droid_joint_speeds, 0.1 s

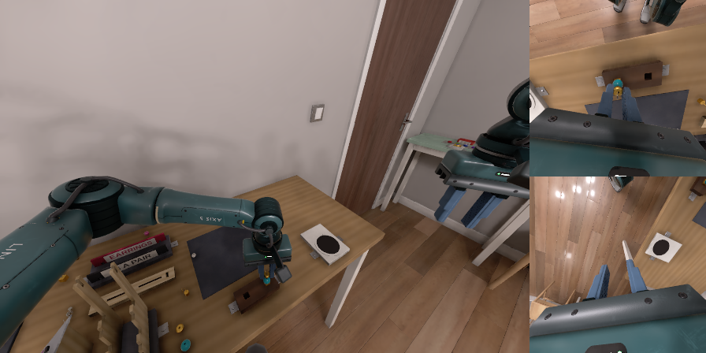R joints 95 79 -67 115 -76 115 -116, 350 -373 300, 1 0 -100, 42 91 1, 31. L joints 87 12 -102 98 -95 78 -87, 392 -20 70, 1 0 -100, -10 100 0, 16. Torso joints 436. Base. Camera 119 -4 537, 86 -3 -52, -4 -100 0

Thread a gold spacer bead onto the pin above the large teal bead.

[0.00, 0.00, 0.00, 0.00, 0.00, 0.00, 0.00, 0.71, -0.04, -0.01, -0.03, -0.02, -0.03, -0.03, -0.01, 0.88, 0.000, 0.000, 0.000, 0.00]
